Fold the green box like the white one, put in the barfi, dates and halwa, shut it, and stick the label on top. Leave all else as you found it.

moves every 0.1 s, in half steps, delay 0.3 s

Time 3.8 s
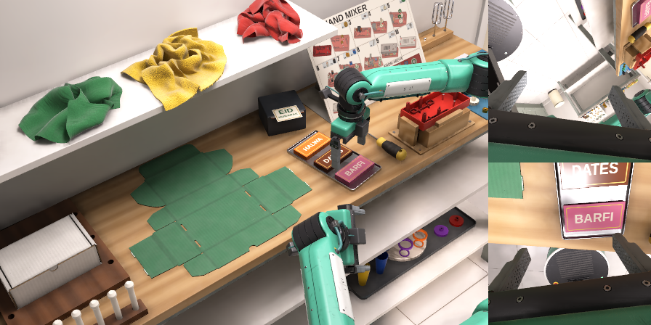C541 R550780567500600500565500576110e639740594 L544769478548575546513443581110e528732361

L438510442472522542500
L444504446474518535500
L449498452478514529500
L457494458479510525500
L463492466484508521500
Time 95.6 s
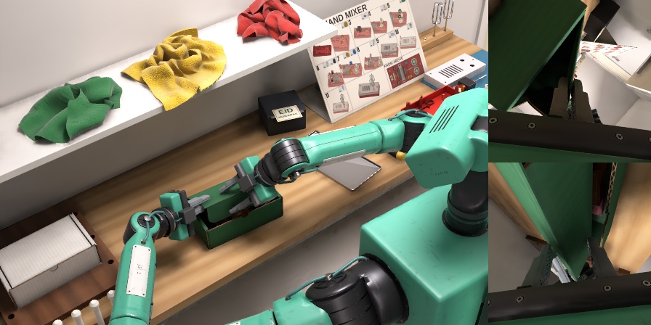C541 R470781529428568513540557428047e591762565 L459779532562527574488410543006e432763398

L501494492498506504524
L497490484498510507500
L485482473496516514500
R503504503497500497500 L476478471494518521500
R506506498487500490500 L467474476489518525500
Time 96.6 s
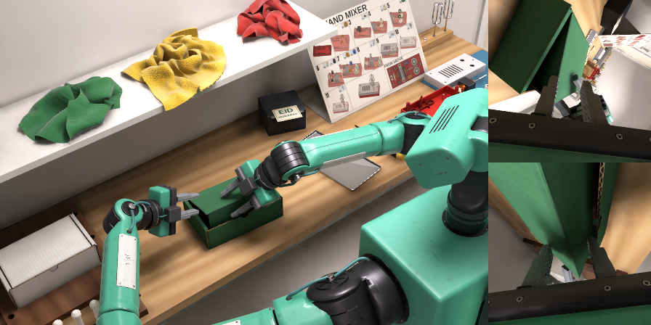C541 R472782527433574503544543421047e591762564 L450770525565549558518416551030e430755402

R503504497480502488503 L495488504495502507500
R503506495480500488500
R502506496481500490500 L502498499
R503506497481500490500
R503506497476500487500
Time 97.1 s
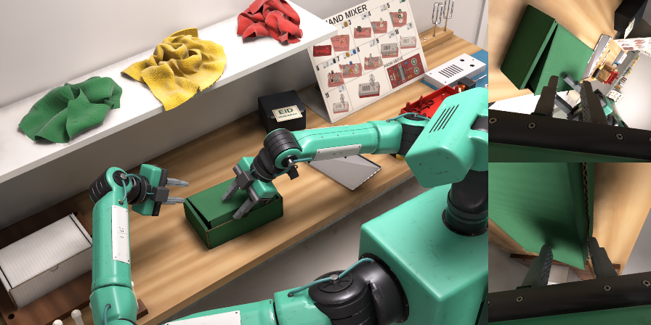C541 R472784527442580489547522415049e590763563 L446765527561560552529422555030e429753409

R502506499471500485500
R503508500471500485500
R501512502476500487500
R503510500485500492500
R503502500 L505498503
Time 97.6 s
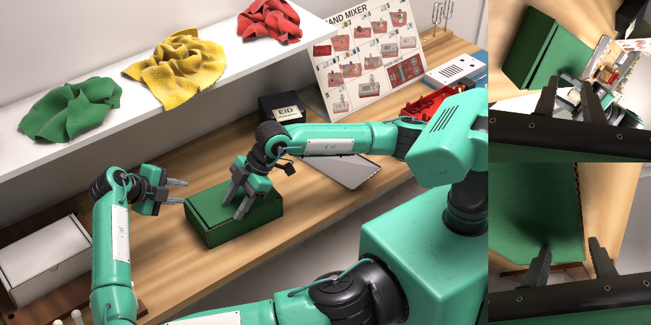C541 R472786526451582472549499413049e587766561 L446765527561560552529422555030e429753409

R510482505502502499500 L514502520496496495500e500502518
R519458513 L524506540492490491500e500504537
R534446534508504501500 L539510564487482485500e501508557
R545452556518506500500 L548514582483478483500e504512573
R552468577527508501500 L553516591480476480500e507510583
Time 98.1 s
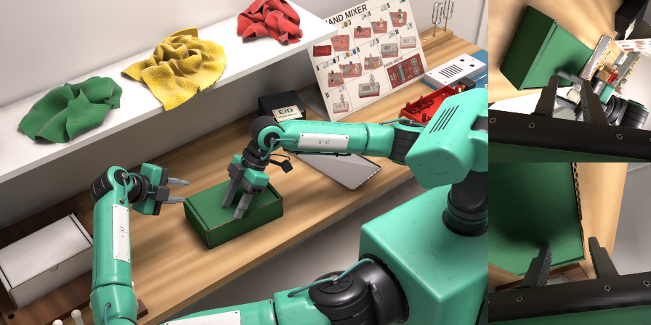C541 R474782528455582465548489413049e587764562 L448766532562559552524423558030e429753413

R552482590533512501500 L552514592480474480500e511510585
R551490595537514500500 L552514592480474480500e516510584
R550488597537512500500 L553510591480474480500
R550488597537512500500 L553506591480474480500
R553488597537514500500 L552502592483474480500
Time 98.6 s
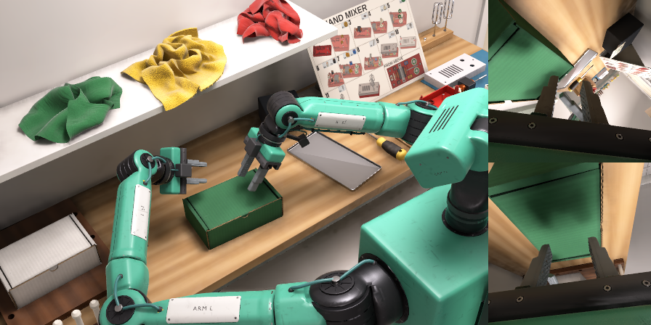C541 R485775546452587488541509409049e600755570 L460770553561557555499431573030e431755434

R553490597538514499500 L552502592483474480500
R551494595538514499500 L552502592480474480500
R550500594537512500500 L552500592480474480500
R550508594537512500500 L552502592480474480500
R550516594537514500500 L550502591480474480500e553486588
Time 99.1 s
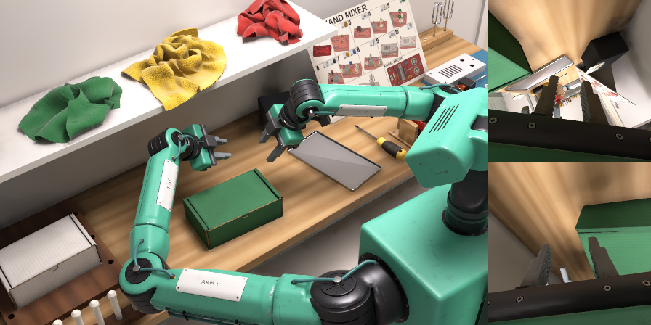C541 R498773573453585524530541414049e615748575 L473772579559556559469449580030e438755457

R549520592535514502500 L552504592482474479500e560484590
R548522591535512502500 L550506591483474480500
R547522586534512500500 L550510591482474481500
R540516569528510500500 L549510589480474480500
R527510548521506500500 L549512587482474481500
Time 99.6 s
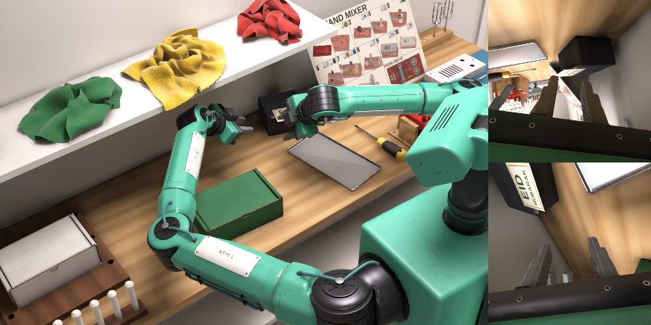C541 R512778601458568559519571432049e628749577 L488774607556555562440476576030e453751480

R514504522 L540510569484478484500
R504500505503502500500 L527504548491486489500
R499496496 L511500522496492495500
L503500503499496498500
hold
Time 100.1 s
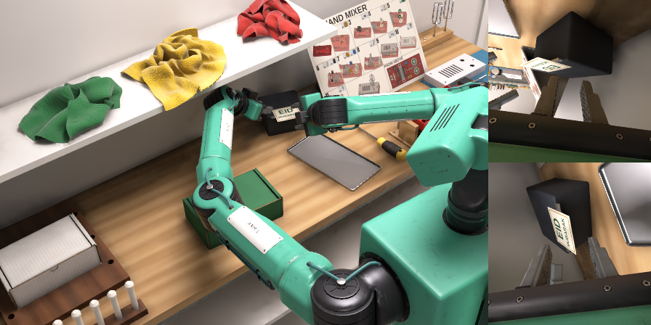C541 R518781613461558571515580443049e633751577 L500777628553556564424498565030e475748500

hold
hold
hold
hold
R497498497 L498498494
hold
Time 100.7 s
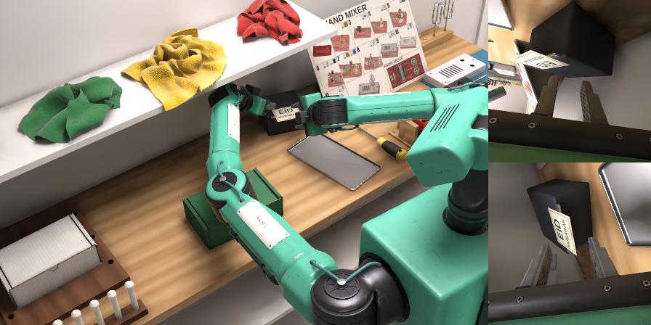C541 R518780613461558571515580443049e633751577 L500777629552556564423499564030e477748500

L499498493
hold
hold
R485504497507500502477 L509508495500500500470
R468512496514500504500 L513516494
R452520496519500505500 L510516494
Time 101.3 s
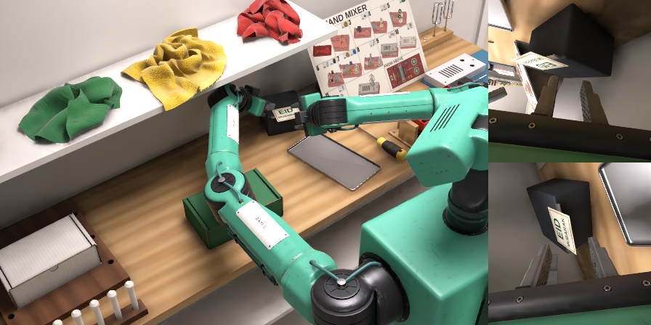C541 R518781613461558571515580443049e633751577 L499777629552556564423499564030e476748500

R448522500522500505500 L503510495
R461514507515500503500 L500506494
R482502515 L502504496
R495498522 L502504496
R495498522 L503506495
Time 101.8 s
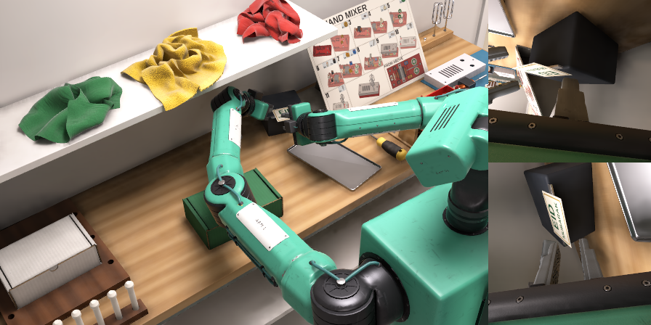C541 R507785614459545579512589455026e623756575 L501781629552557564423499564000e476750500

R496496517 L502506496
R496496511 L500506497
hold
hold
hold
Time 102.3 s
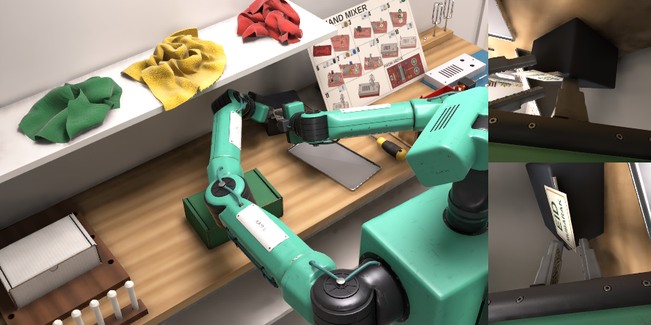C541 R505785619459545579512589455026e621756575 L501783629552556564423499564000e476751500

hold
R500498500500500500474
hold
hold
hold
hold
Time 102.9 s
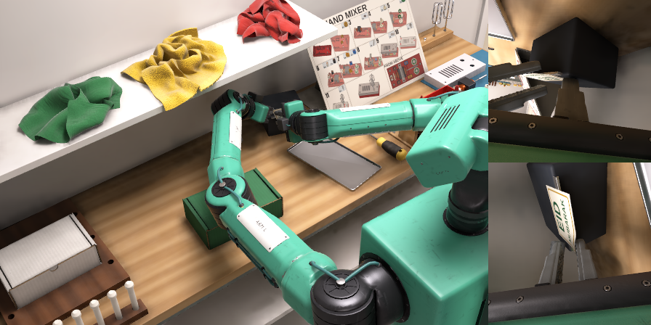C541 R505786619459546579512589455000e621756575 L501783629552556564423499564000e477752500

R500490500 L499514496
R498484501 L500522494
R500478503 L500524494
R500470503
R498462501
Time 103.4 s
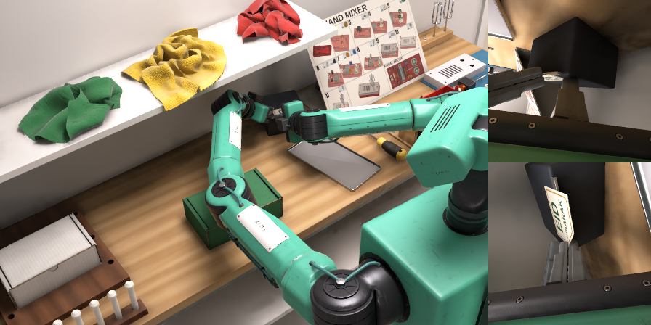C541 R505786619460546579512588454000e621756575 L502783629552555565423499564000e476752499

R498454501
R500448500
R500448497
R500452494
hold
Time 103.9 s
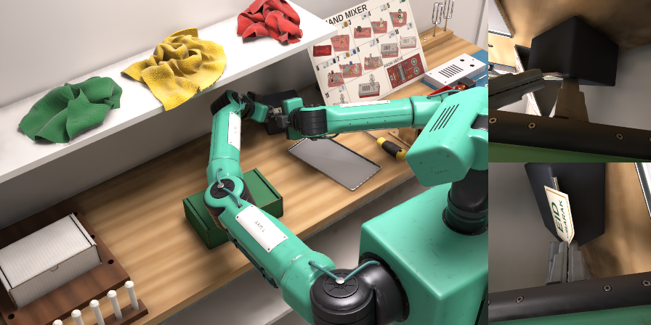C541 R505784620460549577512587451000e621755576 L501782629553554566423499563000e476752499

L504534489494502505500
R502444487 L505534490
R502446487
hold
R500520500
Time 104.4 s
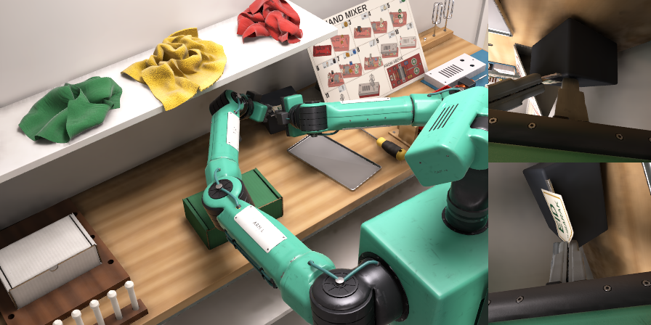C541 R505775620459546578510588453000e622753576 L501783629553554565423499564000e475752499

R500520506503500497500
R506502500
R510486494500500500500
R512482493
hold
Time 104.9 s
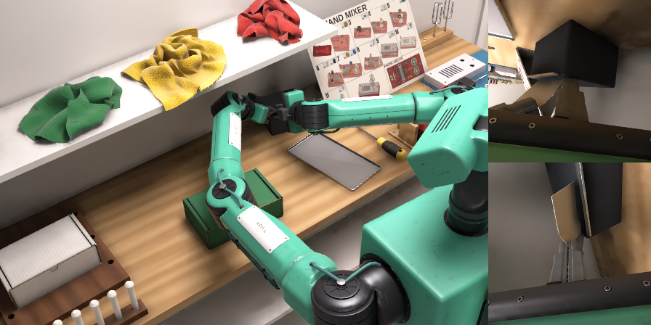C541 R506776619459545580512589456000e622752576 L501783629553554565423498564000e477752500

hold
hold
R500500500
hold
R501500502
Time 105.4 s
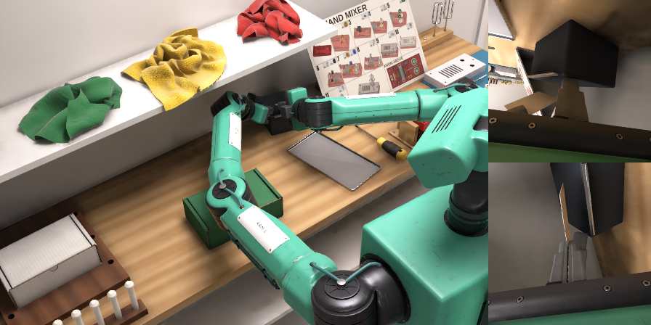C541 R508774618459545580512589456000e623751576 L501783629553554565423498564000e477752500

hold
hold
hold
L496504493
R499498498 L491482486
R501484489 L483460470497502503500
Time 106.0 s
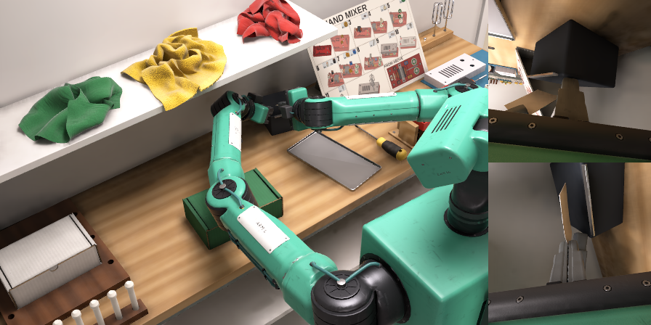C541 R508774618459545579512589456000e624751576 L501783629553554565423498564000e477752500

R501468470497498500500 L475444448500504500500
R484472440493496498500 L462460424502506499500
R462488417488492495500 L454482411502510499500
R447502406485492494500 L450498406500512500500
R444506406485492494500 L450500406500512497500
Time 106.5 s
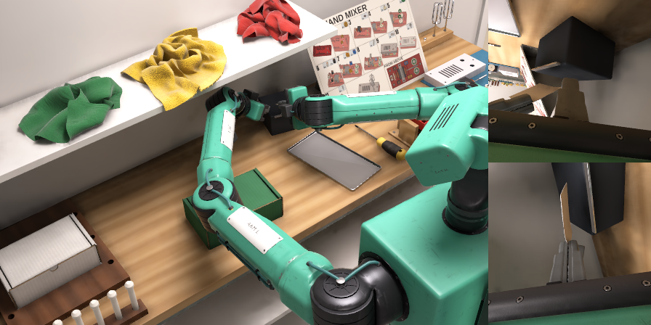C541 R508771615459547578512588454000e623749577 L497775621554556563424499565000e463749490

R446506405485490494500e433492486 L453500404500512497500
R447502403485490494500 L453500404502512499500
R449502402485490494500 L454498405502512499500
R447504403484492493500 L453500407500512497500
R446502405484492493500 L453502407499512498500
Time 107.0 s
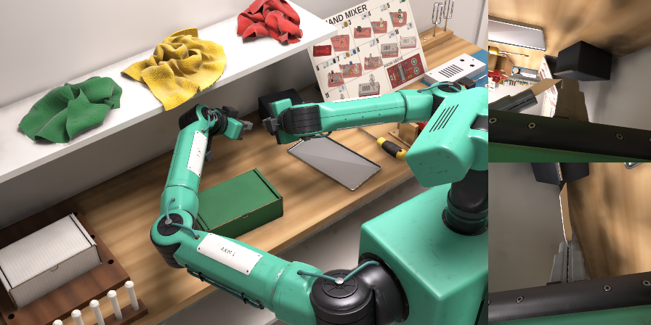C541 R493771590455559568521580444000e607747574 L484775596560555558431498572000e444753468

R447500403485490494500 L451502405500512500500
R449500405485490494500 L454502405502512499500e471502425
R449500405483490496500 L454504405500512497500e476504431
R449500405483492496500 L453504407500512497500e482508432
R451500408485492494500 L453506407502512499500e485508432
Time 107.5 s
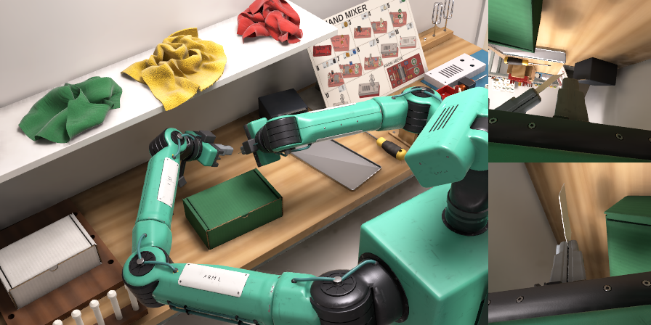C541 R477772561454572553532569435000e589746566 L469775568566554552439498580000e434755446

R460500424489492496500 L454506408502512499500e487504435
R473500447492494499500 L455508410499512498500
R488498473494498500500 L465502427500510500500
L477502448500508500500
L491500474
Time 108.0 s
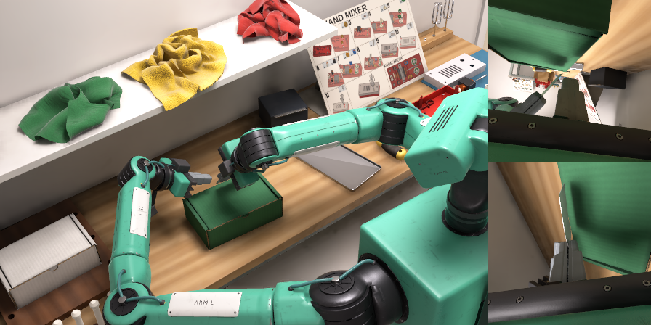C541 R465773540454579541539559430000e574747556 L457777545572552546447498585000e430756426

hold
hold
hold
hold
R506496498 L503498500
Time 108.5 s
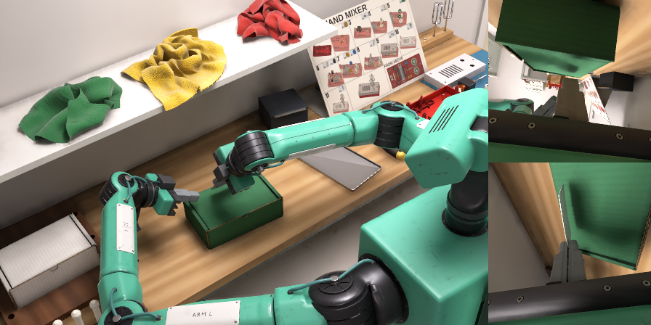C541 R464773538454580539540558429000e573747556 L452778536574552542451498587000e429756421

L504498502
hold
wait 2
R503512497 L504518499
R506526495 L506536498500502503500
R508530491 L504534499
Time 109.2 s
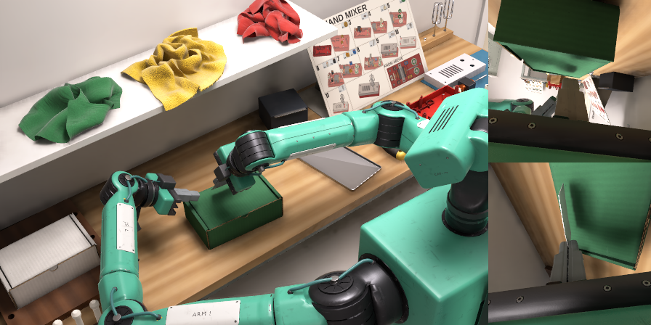C541 R465773538454580539540558429000e573747556 L452778536574552542451498587000e429756421

R511526485 L503520500
R514524483 L504508499
R513522484
R510522487
R507522489
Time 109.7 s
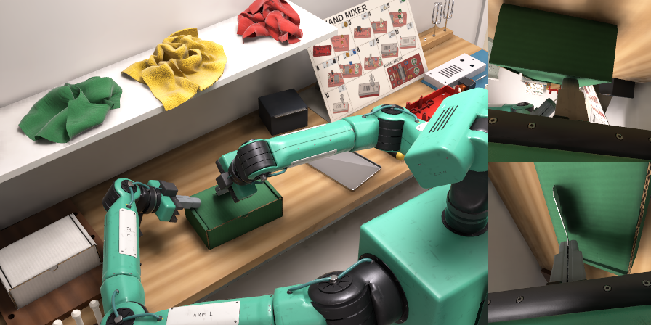C541 R467780535454580540540558429000e574751556 L453784536574553542452498588000e430758422

R505518493
R503512497
R504508499
R503508500
hold
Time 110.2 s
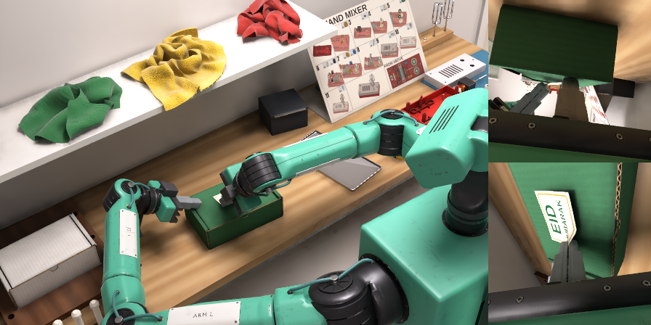C541 R468785533454580539540558429000e574754556 L453784536574553542452498588000e430758422

hold
R503502500
hold
R503502500500500500512
R503498500
R505496496
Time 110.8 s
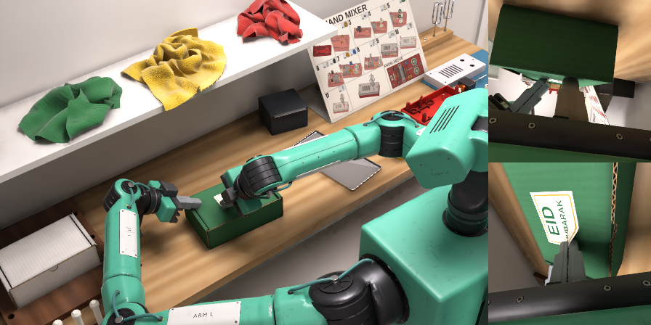C541 R468786533454579540540558429000e575754556 L453784536574553542452498588000e430758422

R506496492
R510494487
R510494484
R508494485499500498500
R513494481495502494500
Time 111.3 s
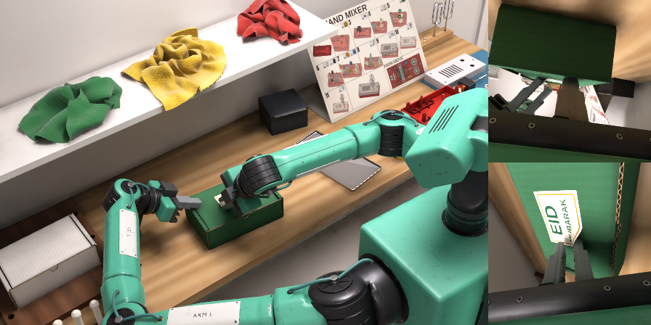C541 R468786533454579540540559429012e575754556 L453784536574553542452498588000e430758422

R518494477490504488500
R511496488486504480500
R503498503482504476500
R499498511481506474500
R499498514481506474500e471498475 L502502499
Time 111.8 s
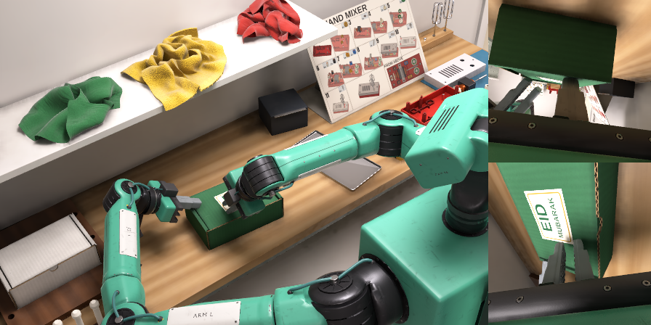C541 R471785528460584536542552426012e572752554 L453784536574553542452498588000e430758422

R499498511481506474500e468496472 L494490492
R499500511479506476500e471486475 L483474483
R498502520478506477500e474476478 L473452465500500500500
R498506525478504480500e475474479 L466438447
R498508525481502487500e479482484 L464432439
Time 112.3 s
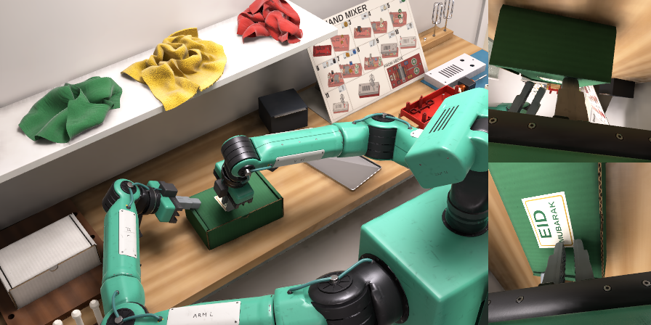C541 R470785531486597519548524415012e565750548 L450782535574553542452498588000e429757420

R498510520486500493500 L468438438
R500516513 L476450450
R501520504499500498500 L484464466
R503514500 L493482482
R503510500
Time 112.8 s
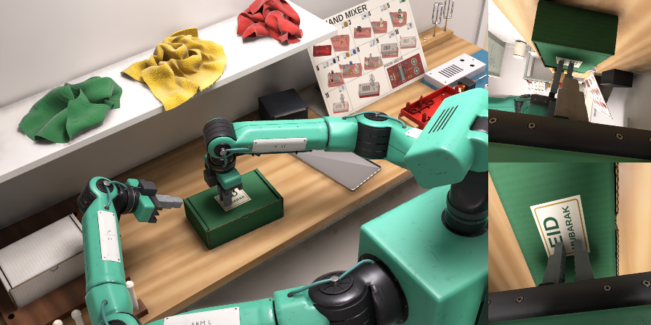C541 R469787537498600505548505412012e562747545 L442768521574553542452498588000e428750408

R503500500
R501490504
R491486526
R482490544
R489506533
